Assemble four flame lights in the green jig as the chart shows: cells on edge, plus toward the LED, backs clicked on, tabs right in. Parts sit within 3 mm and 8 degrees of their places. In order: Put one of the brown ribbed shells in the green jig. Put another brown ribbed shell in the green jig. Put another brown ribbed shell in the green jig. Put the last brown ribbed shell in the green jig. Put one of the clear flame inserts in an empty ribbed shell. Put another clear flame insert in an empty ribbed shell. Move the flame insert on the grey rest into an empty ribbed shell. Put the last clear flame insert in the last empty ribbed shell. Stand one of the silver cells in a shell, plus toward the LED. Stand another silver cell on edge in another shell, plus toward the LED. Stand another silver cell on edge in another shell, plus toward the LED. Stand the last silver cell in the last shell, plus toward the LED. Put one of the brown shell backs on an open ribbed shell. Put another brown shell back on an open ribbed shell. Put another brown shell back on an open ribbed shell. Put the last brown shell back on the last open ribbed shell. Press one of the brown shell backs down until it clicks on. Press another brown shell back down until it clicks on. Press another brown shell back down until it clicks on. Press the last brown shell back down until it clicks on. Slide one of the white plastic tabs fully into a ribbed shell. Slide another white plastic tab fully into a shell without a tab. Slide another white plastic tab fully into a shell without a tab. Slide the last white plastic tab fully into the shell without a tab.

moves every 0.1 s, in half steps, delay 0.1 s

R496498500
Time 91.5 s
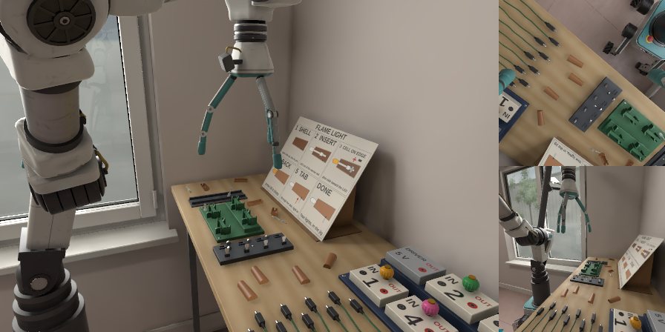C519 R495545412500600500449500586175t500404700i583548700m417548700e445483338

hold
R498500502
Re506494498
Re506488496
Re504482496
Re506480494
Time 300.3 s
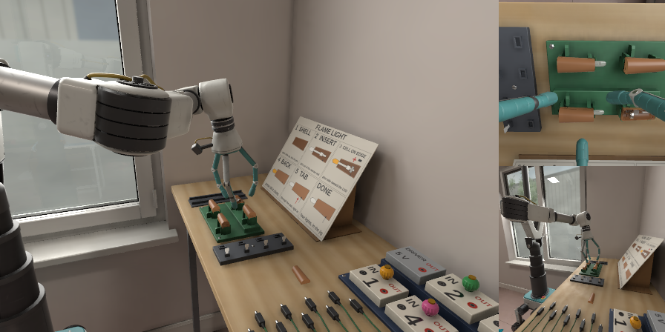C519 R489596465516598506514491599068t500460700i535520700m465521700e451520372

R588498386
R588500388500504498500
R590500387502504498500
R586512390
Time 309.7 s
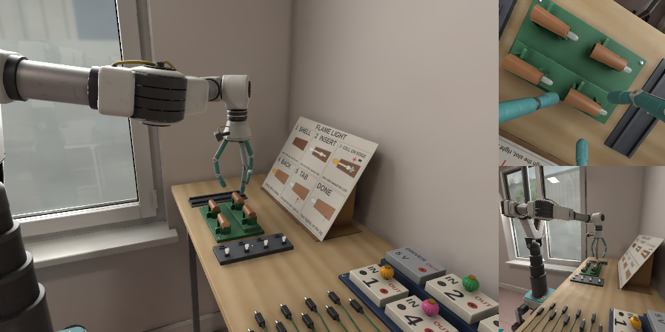C519 R486596491500600500463500593062t500467703i534521703m466520703e452517405

Rt500595474i467487507m529482508
Rt500565472i478491503m519488503
Rt500534478i491496500m508495500
Rt500505496i497499500m504498499
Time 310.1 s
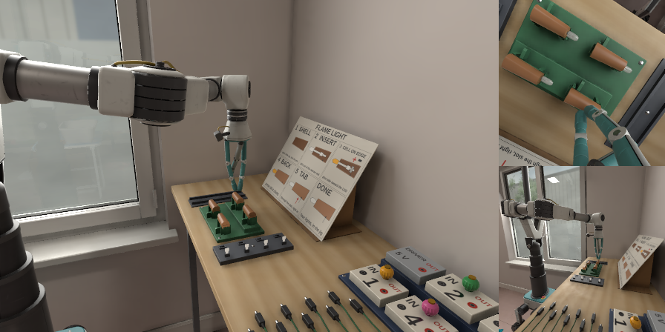C519 R486596491500600500463500593045t500572679i502508713m494501714e452517405

Rt500491506i488492493m507498495
Rt500466519i499496481m503501479
Rt500444521i508498455m494507455
Rt500440516i516502444m486514445
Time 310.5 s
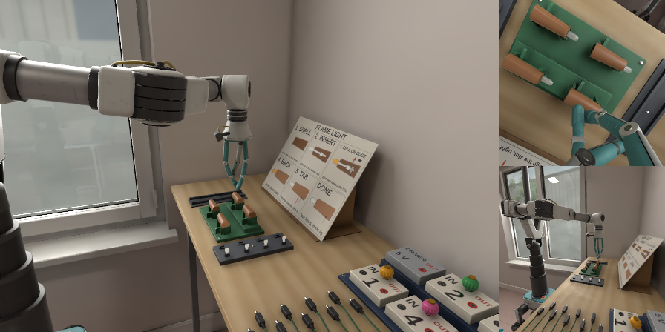C519 R486596491500600500463500593030t500550691i497506700m502494696e452517405

Rt500467504i515503456m485513460
Rt500475507i505505475m493509478
Rt500492500i503502494m497503494
Ri501500499
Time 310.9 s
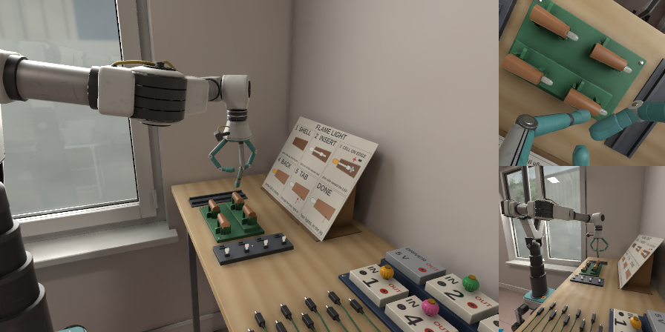C519 R486596491500600500463500593011t500505700i513508646m486507646e452517405

R498502500
R498516500
R498532500
R498540500
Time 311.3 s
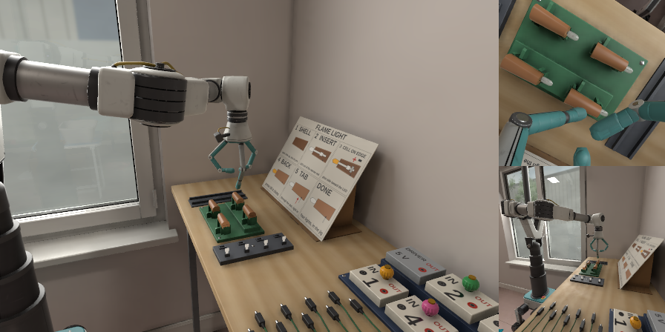C519 R486598491500600500463500593009t500500700i513508646m486508646e452517405

R498538500
R499534496
R499532494
R499540490
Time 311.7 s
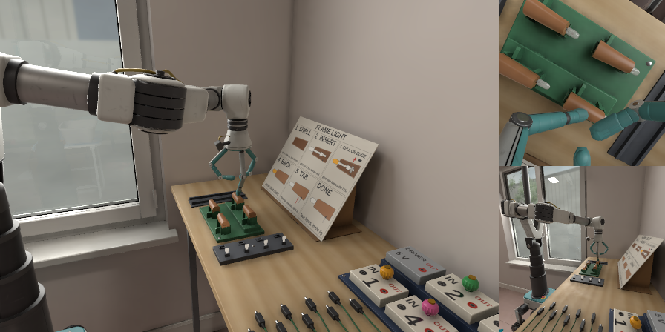C519 R487603491500600500463500593010t500503698i513508646m486508646e451521406

R501546492
R499546494t500494503
Rt500492504
Rt500489506
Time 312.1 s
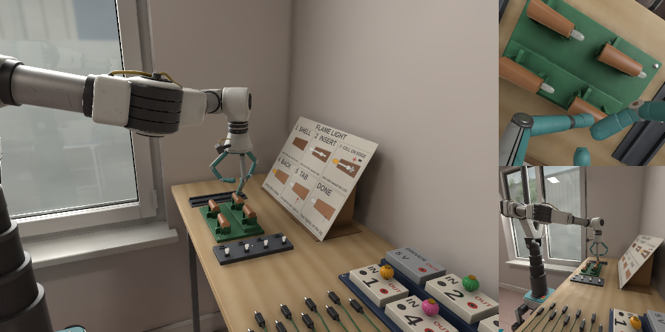C519 R487604489501600501464499593016t500511693i513508646m486508646e451522405

Rt500486508
Rt500484509
R493534505t500483510
R493516509t500482510
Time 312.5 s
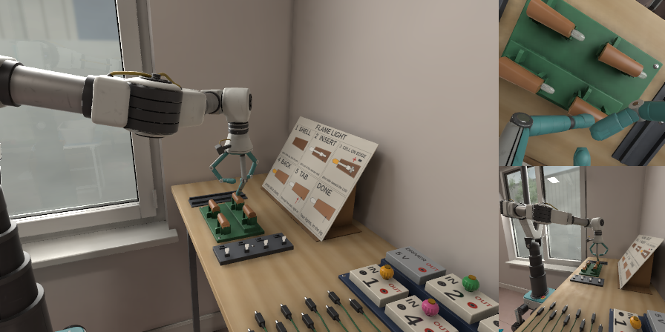C519 R487604489500600501463499593015t500510693i513508646m486508646e451522405

R489496511
R483482508e504484497
R474474501t500485507
R450482484t500487506
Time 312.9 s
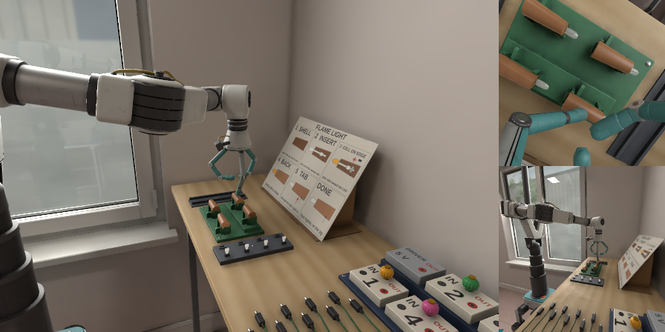C519 R486602491500600500463500593010t500498700i513508646m486508646e451521406

R426494473t500497502
R413508465t500508497
R415516467t500510495
R437524478
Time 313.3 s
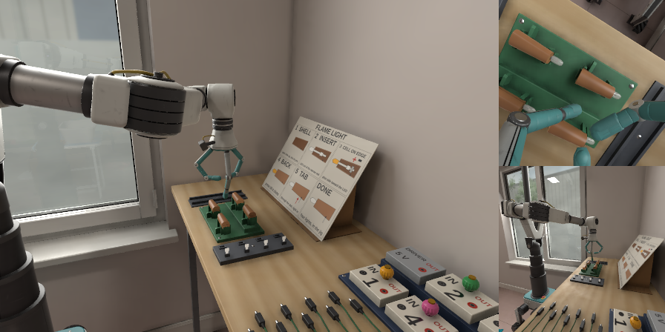C519 R474602486500600500463500593011t500496702i513508646m486508646e452521398

R464530489t500503499
R485534494t500501500e497512492
R495536493
R499540490
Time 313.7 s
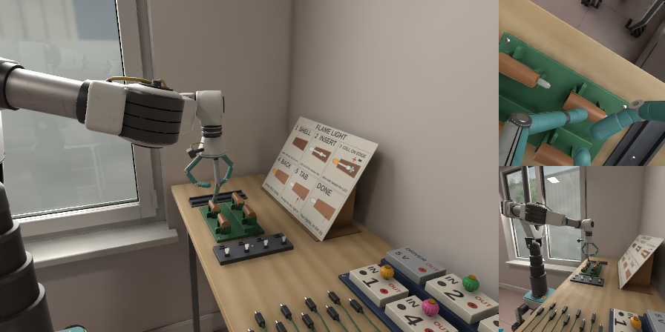C519 R469606484501600500464500593010t500502699i513508646m486508646e452524394

R499548492t500497502
R497546494t500496503
Rt500491506
Rt500488507
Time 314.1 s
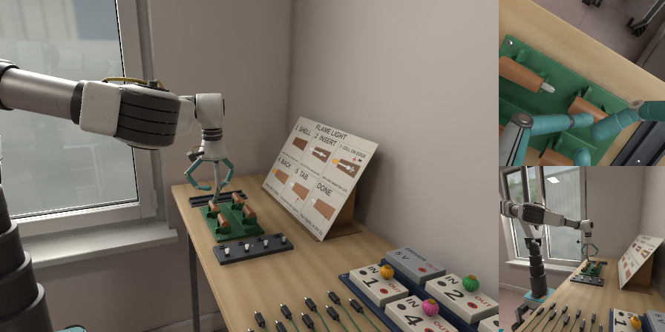C519 R469608482501600501464499593015t500510694i513508646m486508646e452524393

Rt500485508
Rt500484509
R493538505t500483509
R491518507t500482510
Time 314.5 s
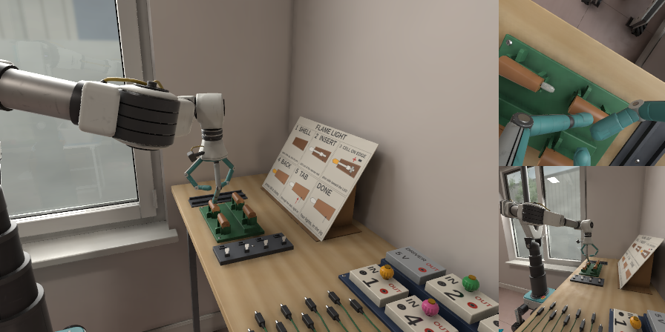C519 R469607482501600501464499593014t500509694i513508646m486508646e452524392

R491496509t500481510
R494482501t500484508
R502474482t500485506
R517476445
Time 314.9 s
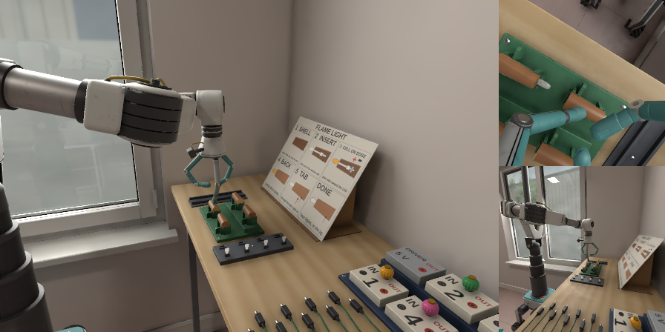C519 R468605483500600500463500593011t500496702i513508646m486508646e452523394

R529482415t500500499
R537492396t500509496e496488406
R537500398t500510496e492490410
R526510424e494494438
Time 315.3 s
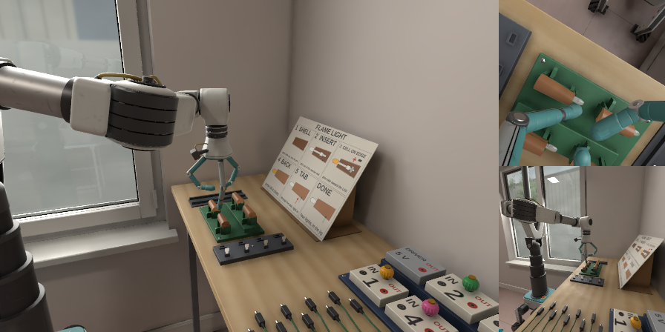C519 R474603469500600500463500593011t500496701i513508646m486508646e452521382

R516520454500502500500
R507530479
R502534488
R501540490
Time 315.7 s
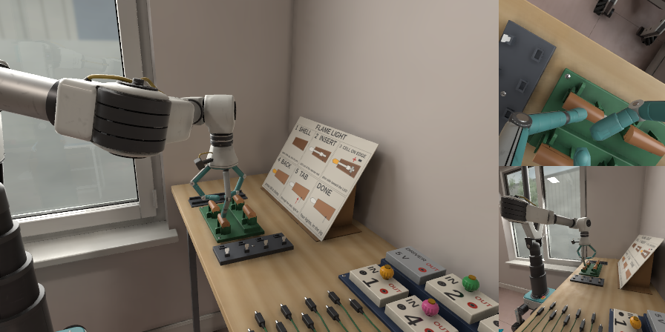C519 R477606460500600500464500593010t500502699i513508646m486508646e451521373

R499548492
R499546496
Rt500493504
Rt500490505
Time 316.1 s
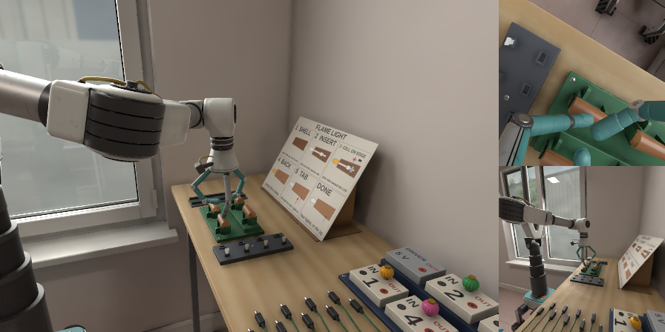C519 R478608458501600501464499593015t500510694i513508646m486508646e450523372

Rt500488507
R495538505t500486508
R495534505t500485509
R493516509t500483510
R494494513
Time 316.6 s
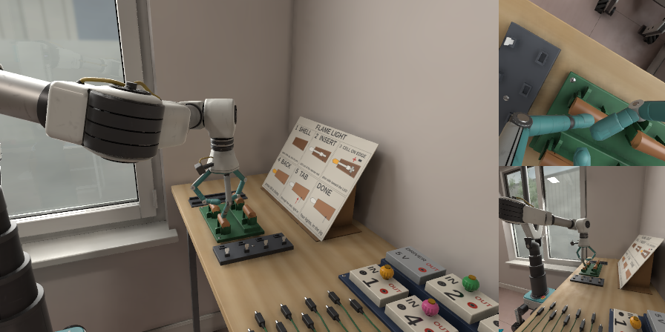C519 R478608458501600502464499593015t500510693i513508646m486508646e450523372

R500478516
R514466518t500485507
R546464524t500488505
R571466533t500501500
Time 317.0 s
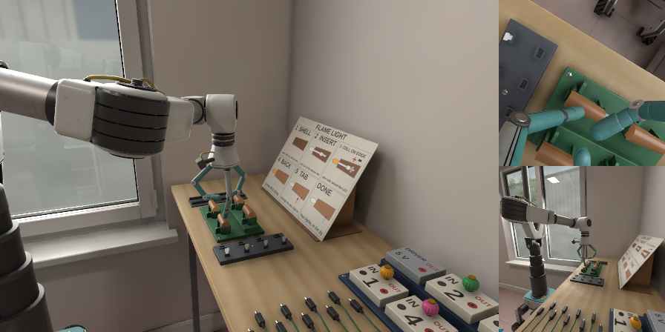C519 R479605461500600500464500593013t500494702i513508646m486508646e451521374

R579476536t500508497
R575486531t500509496e508486559
R549500520
R526516511500498498500
